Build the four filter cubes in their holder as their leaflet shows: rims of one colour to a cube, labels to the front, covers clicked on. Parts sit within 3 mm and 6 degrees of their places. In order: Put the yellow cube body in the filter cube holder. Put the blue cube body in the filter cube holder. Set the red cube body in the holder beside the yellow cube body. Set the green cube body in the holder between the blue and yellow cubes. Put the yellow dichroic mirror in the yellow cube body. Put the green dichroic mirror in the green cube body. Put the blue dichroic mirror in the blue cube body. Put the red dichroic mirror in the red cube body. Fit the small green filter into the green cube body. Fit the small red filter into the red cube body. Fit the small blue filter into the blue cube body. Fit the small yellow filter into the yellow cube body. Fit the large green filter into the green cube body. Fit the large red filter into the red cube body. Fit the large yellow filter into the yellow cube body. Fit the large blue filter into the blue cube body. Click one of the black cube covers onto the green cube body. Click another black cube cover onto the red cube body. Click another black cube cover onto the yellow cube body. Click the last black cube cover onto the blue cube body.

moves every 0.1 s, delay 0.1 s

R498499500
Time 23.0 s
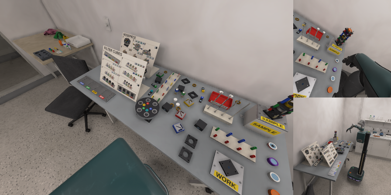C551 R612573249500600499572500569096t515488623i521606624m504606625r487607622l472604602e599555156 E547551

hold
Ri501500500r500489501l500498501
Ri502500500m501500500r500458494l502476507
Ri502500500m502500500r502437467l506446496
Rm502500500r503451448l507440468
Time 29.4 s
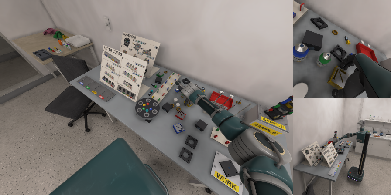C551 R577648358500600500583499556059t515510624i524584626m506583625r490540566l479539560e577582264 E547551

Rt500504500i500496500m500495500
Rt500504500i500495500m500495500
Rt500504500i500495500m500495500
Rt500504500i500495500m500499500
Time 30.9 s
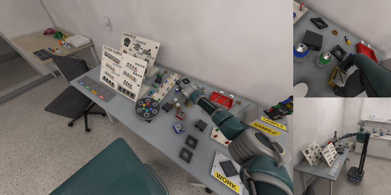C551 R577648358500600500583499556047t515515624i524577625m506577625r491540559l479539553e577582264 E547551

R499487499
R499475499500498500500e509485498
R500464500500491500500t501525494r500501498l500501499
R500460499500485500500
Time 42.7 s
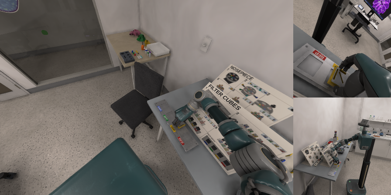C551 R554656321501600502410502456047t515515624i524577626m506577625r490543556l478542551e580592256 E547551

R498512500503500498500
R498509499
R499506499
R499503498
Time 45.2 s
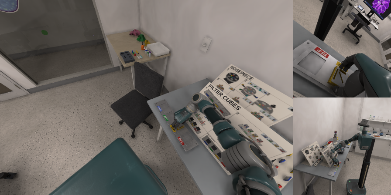C551 R553662321501600498411500455047t515515624i524577626m506576625r490543556l478542551e576593260 E546551

E404500
E374501
E356501
E351501
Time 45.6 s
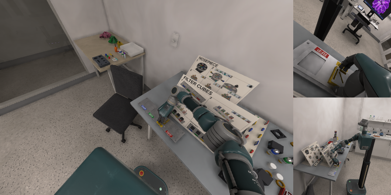C551 R516662335501600498434500425047t515515624i524577626m506577625r490543556l478542551e559593286 E525551

E360500
E382500
R500499499 E416500
hold
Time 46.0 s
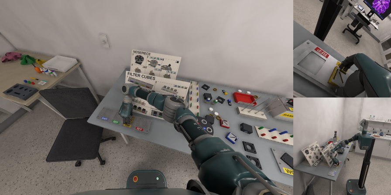C552 R458662328502600499484500401047t515515624i524577626m506577625r490543556l478542551e520593309 E493551

hold
hold
Rm500488497
hold
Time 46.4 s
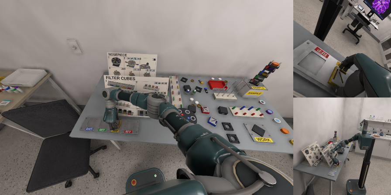C552 R446662322502600500495500400047t515515624i524577626m506577625r490543556l478542551e511593311 E486551

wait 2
Rt501514498i499493499m500493499
Rt500501500i500499500m500499500
Rt500499500i500501500m500501500
Rt500499500i500501500m500501500
Rt500499500i500502500m500502500
Rt500498500i500503500m500502500
Rt500493500i500508500m500508500r500499502l500499501
Rr500498506l501498505
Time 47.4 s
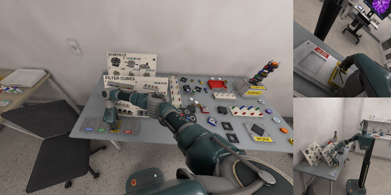C552 R446662322502600500495500400057t515511625i524583626m506582626r490543556l478541551e511593311 E486551

Rr500499505l500499504
Rr500499503l500500504
R500494498r500498504l500499504
R500482499l501499504
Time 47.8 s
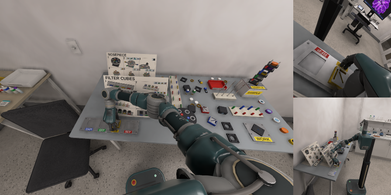C552 R447662322502600500495500400066t515506625i524587626m506587626r490540562l478540557e511593311 E486551

R501468499500502500500r500499503
R503455500500503500500e517482514
R509448499500504500500t500501500r500501501l500500501e523480516
R517446500500505500500r500501501e530480516
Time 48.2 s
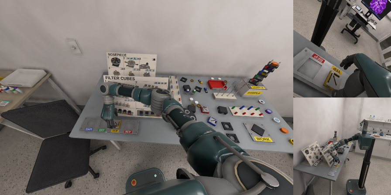C552 R448646322502600500492500400066t515506625i524587626m506587626r490540565l479539559e518587317 E486551

R527451499499505500500e538485513
R539460500499505500500e547490510
R549472499500505500500e554494506
R555486500500505500500e559497501
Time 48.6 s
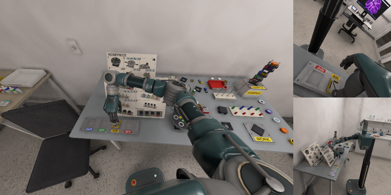C552 R462629322501600500485500401066t515507625i524587626m506587626r490540566l478539560e537583321 E486551

R558494500499505500500
R558499500499505500500
R558500499499505500500
R558501499500505499500
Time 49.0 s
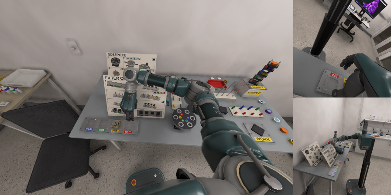C552 R485627323500600500478500402066t515507625i524587626m506587626r490540566l478539560e560582318 E486551

R559501499500505499500e554493481
R558500500500505500500e552490479
R558500500500505500500e550489476
R558500500500505499500e547489473
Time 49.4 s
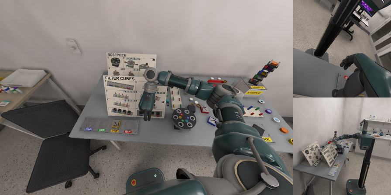C552 R509628323500600500471500404066t515507625i524587626m506587626r490540566l478539560e581579309 E486551

R559499500500505499500e544486471
R559500499499504500500
R559500499500504500500
R558500500500505500500
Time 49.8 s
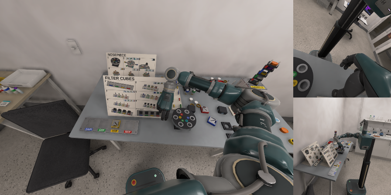C552 R533628323500600500465500406066t515507625i524587626m506587626r490540566l478539560e598574297 E486551

R558500500500505499500
R558500500500505499500
R559500499500505500500
R559499500500505500500
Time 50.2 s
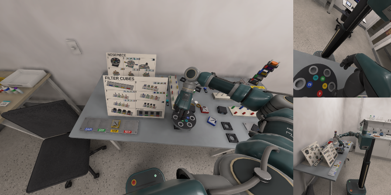C552 R556628324500600500458500409066t515507625i524587626m506587626r490540566l478539560e609568285 E486551

R559499500500505500500
R558500501500505499500
R558500500500505499500
R558500501500504499500
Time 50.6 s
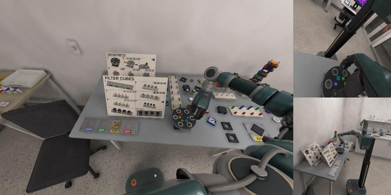C552 R580628324500600500452500412066t515507625i524587626m506587626r490540566l478539560e614562276 E486551

R558500503500504500500
R557502508500505500500
R554508511500505499500
R550518513500505499500
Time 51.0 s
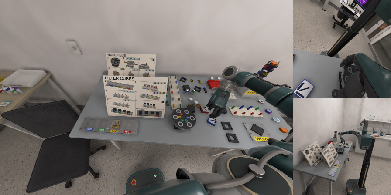C551 R603629328499600500446499416066t515507625i524587626m506587626r490540566l478539560e615561274 E486551

R542529511500505499500e489515520
R531540508501504499500
R518543505501503499500
R508539501501503499500
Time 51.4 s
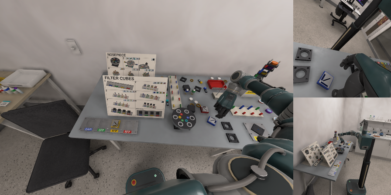C552 R617643332499600500441499419066t515507625i524587626m506587626r490540566l478539560e610568281 E486551

R502527499
R499513498
hold
hold
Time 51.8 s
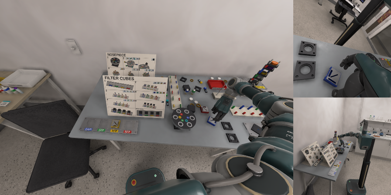C552 R617651332500600500440500420066t515507625i524587626m506587626r490540566l478539560e608571283 E486551

R499499499
hold
R497502496500501500500
R495504492
R494509490
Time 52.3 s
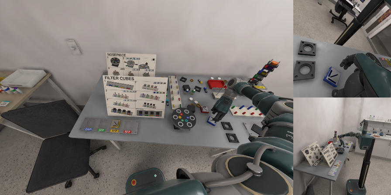C552 R617652331500600500439500421066t515507625i524587626m506587626r490540566l478539560e609571282 E486551

R494513491
R495519493
R496521496
R498520497
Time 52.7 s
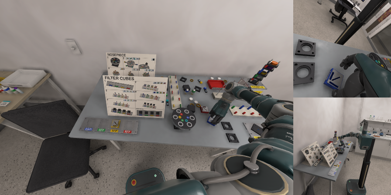C552 R615659329500600500439500421066t515507625i524587626m506587626r490540566l478539560e608574282 E486551

R499516498
R499511498
R499506499
R499502499
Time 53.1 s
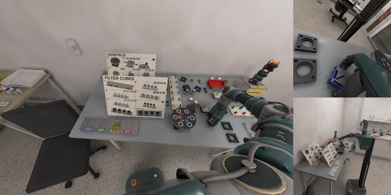C552 R615664329500600500439500421066t515507625i524587626m506587626r490540566l478539560e606577284 E486551

hold
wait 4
R498498498
hold
hold
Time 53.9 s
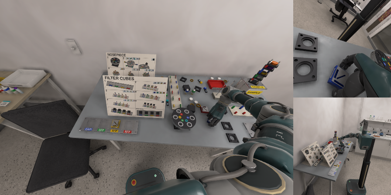C552 R615664329500600500439500421066t515507625i524587626m506587626r490540566l478539560e607577284 E486551

hold
Rt500504500i500497500m500495500
hold
Rt500504500i500496500m500495500
Rt500504500i500496500m500495500
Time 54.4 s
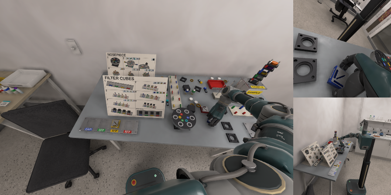C552 R615664329500600500439500421059t515510625i524584626m506583626r490540566l478539560e606577284 E486551

Rt500504500i500496500m500494500
Rt500504500i500496500m500494500
Rt500499500i500495500m500494500
Ri500495500m500500499
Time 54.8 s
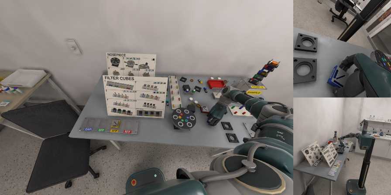C552 R615664329500600500439500421051t515513625i524579626m506577626r490540566l478539560e606577284 E486551

Ri500494500
Ri500494500
Rt500508499i500496499m500495499l500500499
Rt501519497i499493498m500490498r500500497l501500497
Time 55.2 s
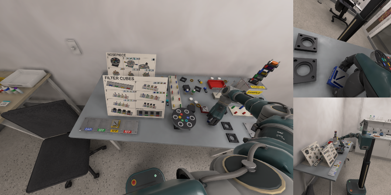C552 R615664329500600500439500421051t515510625i524574626m506577625r490540566l478539560e607577284 E486551

Rt502528495i499489497m499487497
Rt502525496r500500497l501501497
Rt502526495i499486497m499487497r500500497l501500497
Rl500500498
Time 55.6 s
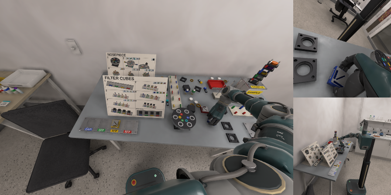C552 R615664329500600500439500421047t515513624i524575625m506575625r490540562l479540556e606577284 E486551

Rm500488497r500500497l500500498
hold
Rr500501497l500501498
R499497498
R499488498
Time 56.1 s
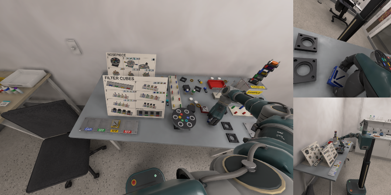C552 R615664329500600500439500421047t515513624i524574625m506574625r491541558l479540553e607577284 E486551

R499475498r499501498l500501498
R498459499501503500500
R495449499500505500500
R489444499500506500500m500487496r500502499
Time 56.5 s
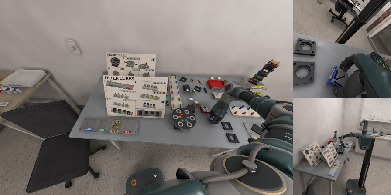C552 R615653328500600501437501422047t515513624i524574625m506575625r490542556l478541551e611569278 E486551

R481445499500506500500
R469452499500507500500
R458460499500507500500
R449474498500507500500
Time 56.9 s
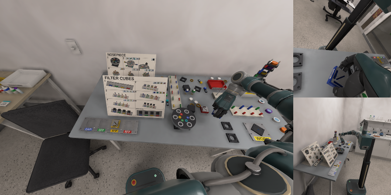C552 R606633329500600501431501428047t515513624i524574625m507574625r490543555l478541551e615560272 E486551

R444486498500506500500
R441495498500506501500
R440498499500507501500
R440499498500507501500e497503508
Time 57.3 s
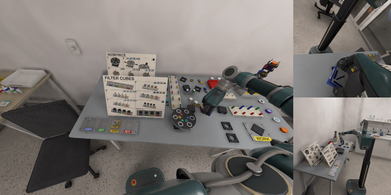C552 R584628328501600501425501434047t515513624i524574625m507574625r490543555l478541551e616560272 E486551

R439499498500507501500e495504511
R439499498501506501500
R440500498500506501500
R440500498500507500500
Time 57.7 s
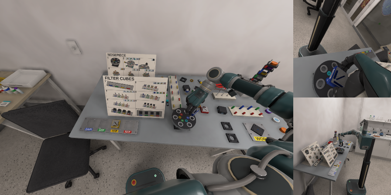C552 R560628328500600501419501441047t515513624i524574625m507574625r490543555l478541551e613563277 E486551

R440499498500507500500
R440498498501507501500
R440498498501506501500
R439498498501506501500e481514525
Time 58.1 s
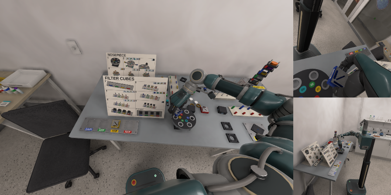C552 R537628327500600500414500449047t515513624i524574625m507574625r490543555l478541551e608570285 E486551

R439499498500507500500e478513527
R440499498500507500500e476513527
R440499497500507501500e473514527
R440498497501506501500
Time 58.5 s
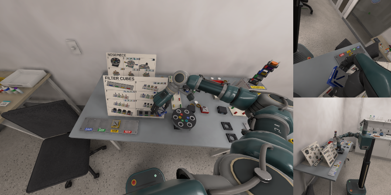C552 R513628327501600500410500457047t515513624i524574625m507574625r490543555l478541551e598575297 E486551

R440498497501506500500
R440498497501506500500
R440499497500507501500
R440499497500507501500
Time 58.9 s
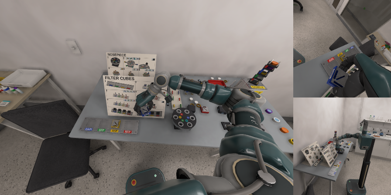C552 R490627326501600500406501465047t515513624i524574625m507574625r490543555l478541551e583580308 E486551

R440499497501507500500e456505523
R440499497501507500500
R440499498501507501500
R441499497500506501500
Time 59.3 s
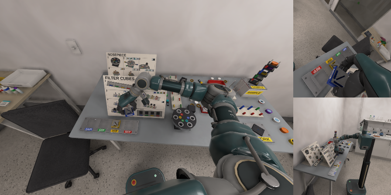C552 R466628326501600500403501474047t515513624i524574625m507574625r490543555l478541551e564583316 E486551

R441499497501506500500
R441499497501507500500
R440499498501507500500
R441499498501506501500e446496504
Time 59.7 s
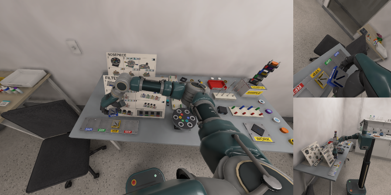C552 R443627325501600500401501483047t515513624i524574625m507574625r490543555l478541551e543584320 E486551

R441499497501506501500
R442502497501507501500
R443508497500507500500
R448519498500507500500
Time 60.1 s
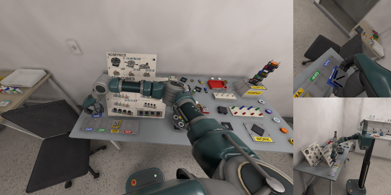C552 R420628325500600500400500492047t515513624i524574625m507574625r490543555l478541551e521583319 E486551

R454531498501506500500e454501486
R467543498501506500500e466505485
R479547499501506501500e475513484
R491544499501506501500e486519485
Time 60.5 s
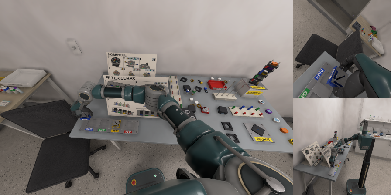C552 R403641324501600500400501500047t515513624i524574625m507574625r490543555l478541551e506586313 E486551

R497535500501504501500t503526496i498487498e492517489
R501521500e497510494
R501509500500501500500
hold
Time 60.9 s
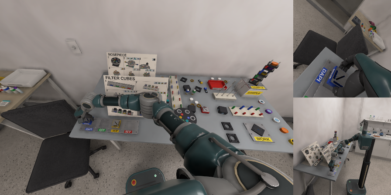C552 R401653324500600500400500505047t516513625i524575626m507574625r490543555l478541551e504590310 E486551

hold
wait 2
R501499499
R502500499
hold
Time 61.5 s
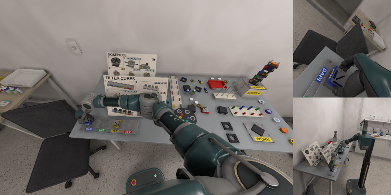C552 R401654325500600500400500505047t517513625i524575626m507574625r490543555l478541551e504590310 E486551

R502500499t501526495
R501499499
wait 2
R499502500502499502500
R499505501504499503500
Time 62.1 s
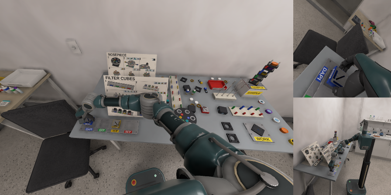C552 R401654325500600500400500505047t516513625i524575626m507574625r490543555l478541551e504590310 E486551

R499510501504499503500
R499512500503499502500t500526495
R499513500503499502500
R500512499503499502500
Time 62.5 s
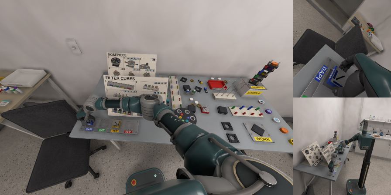C552 R401658326497600505400496504047t516513625i524574626m507574625r490543555l478541551e504593308 E486551

R501509499502500502500
R501506499
R501502499
R502501497
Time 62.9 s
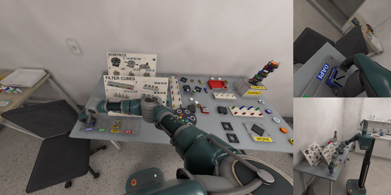C552 R401662326495600507400494503047t515513625i524574626m507574625r490543555l478541551e505595308 E486551

R502500496
R502500497499500499500
R501500499497500497500
R500501500496500496500
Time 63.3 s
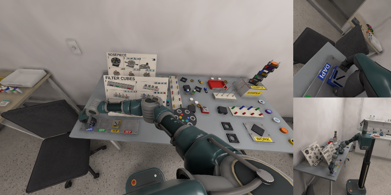C552 R401662325495600506400495503047t515513625i523575626m507574625r490543555l478541551e505595307 E486551

R500501500496500496500
R500500500497500497500
hold
hold
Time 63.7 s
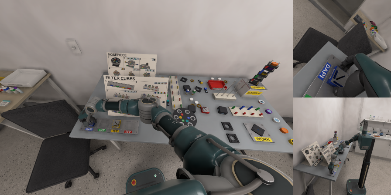C552 R401663326500600501400500504047t515513625i523575626m507574625r490543555l478541551e502594306 E486551

hold
Rt500513499i500493499m500493498
Rt499500500i500499500m500499500
Rt500499500i500501500m500501500
Rt500499500i500502500m500502500
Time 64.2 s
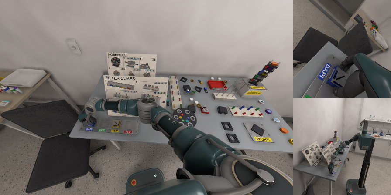C552 R401663326500600501400500504049t515511625i524575626m507575625r490543555l478541551e502594306 E486551

Rt500499500i500502500m500502500
Rt500498500i500502500m500502500
Rt500494500i500509500m500509500r500498504l500500502
R500500499i500510500m500509500l500499503
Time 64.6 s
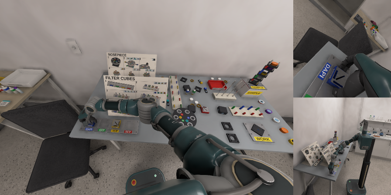C552 R401663326500600501400500503057t515508625i524580626m507580625r490543556l478541551e502594306 E486551

Rt500497500r500498507l501498506
Rr500500504l500499504
R500493498500501500500t500501500r500500504l500500503
R500481499500502500500l500500502
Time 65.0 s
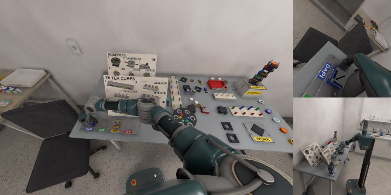C552 R401662326500600501400500504067t515506625i524587626m507586625r490541563l478540557e502594306 E486551

R501465500500506500500r500500502
R502453500500512500500r500500502l500500502e512477518
R504445499500517500500e512473519
R506442500500519500500i500499500r500499501l501500501e511472517
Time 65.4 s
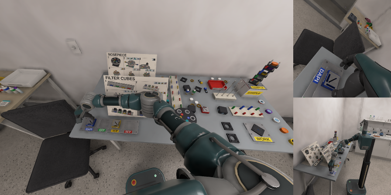C552 R402645326500600501402500518066t515506625i524588626m507586625r490541565l478540559e506586313 E486551

R509441500500520500500e511473515
R513442501500520500500l501499500e512473514
R521445502500520500500
R530450504500520500500
